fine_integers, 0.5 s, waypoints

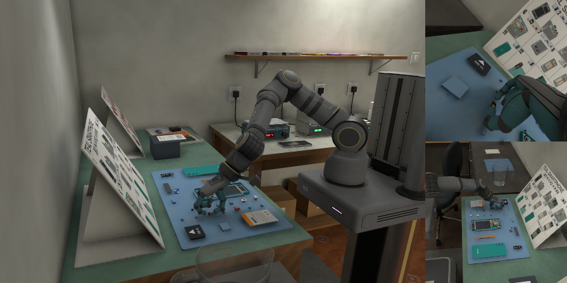R 557 48 11, 3 -1 -100, 100 -9 3, 9, tips 15 24 90, 14 55 92, 5 36 62. Base. Camera 804 749 452, -32 -90 -30, -94 33 1
55713,4781,1116,23039,20965,287,927,1483,2372,9031,1440,5494,9204,508,3624,6188,0,0,0

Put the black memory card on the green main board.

55664,4748,909,23044,20967,291,388,1483,2672,9031,1540,4894,9104,473,3640,6179,5,-6,1
